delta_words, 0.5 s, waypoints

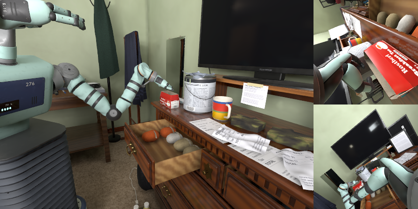R -221 -76 398, 2 10 99, 100 -2 -2, 81, tips 13 -10 103, 18 89 104, 3 90 105. L 79 189 945, 62 55 56, -62 -10 78, 17, tips 14 -19 91, 14 -59 92, 5 -37 57. Camera 486, 0 29 96, 100 1 0

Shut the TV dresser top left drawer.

R right 0 tipaway 0 L left 15 up 14 near 28 tipaway 3 cw 3 tipleft 2 open 1t500500500i500499500m500500506
